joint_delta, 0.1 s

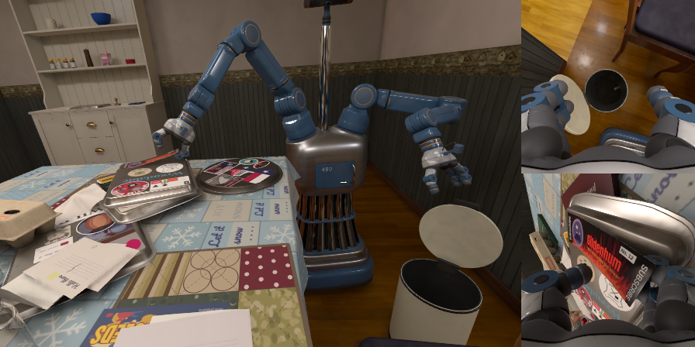R joints 40 15 -14 106 94 -13 89, 333 -670 861, 27 -61 -75, -30 68 -66, 40, tips 0 -30 108, 15 37 109, -15 28 110. L joints 61 81 77 121 46 -83 -13, 529 229 731, 57 16 -81, 26 -97 0, 96, tips 0 60 116, 15 -58 118, -15 -58 118. Torso joints 24. Camera 1192 -394 1092, -92 5 -38, 8 99 -6

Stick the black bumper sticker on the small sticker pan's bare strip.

R491484498521479493521498t500500500i500496500m500500500 L500500500500500500500501t500500500i500500500m500500500
